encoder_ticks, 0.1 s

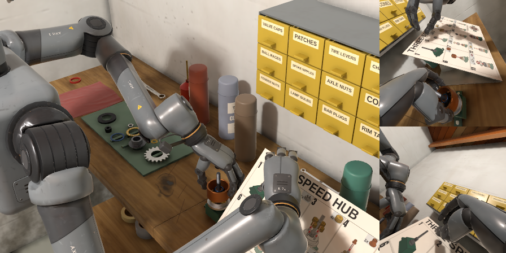R joints -10 22 41 120 109 -71 -57, 473 -359 1131, 62 55 -56, 40 39 83, 12, tips 17 32 124, 25 61 124, 6 61 124, -14 61 121. L joints 83 25 -95 106 43 -46 64, 449 -196 996, 1 0 -100, -56 83 -1, 51, tips 17 -11 123, 27 -80 125, 6 -79 125, -14 -42 56. Torso joints 755. Base. Camera -139 -918 1780, 48 68 -54, 80 -60 -5
1929,2297,2510,3415,3289,1239,1405,12,17,32,124,25,61,124,6,61,124,-14,61,121,2994,2333,964,3257,2535,1522,2774,51,17,-11,123,27,-80,125,6,-79,125,-14,-42,56,755,0,0,2048

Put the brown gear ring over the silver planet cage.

1928,2297,2510,3415,3290,1239,1405,13,17,32,123,25,61,125,6,61,125,-14,61,121,2991,2331,963,3255,2530,1523,2775,37,18,-25,122,27,-74,124,6,-72,123,-13,-42,56,755,0,0,2048
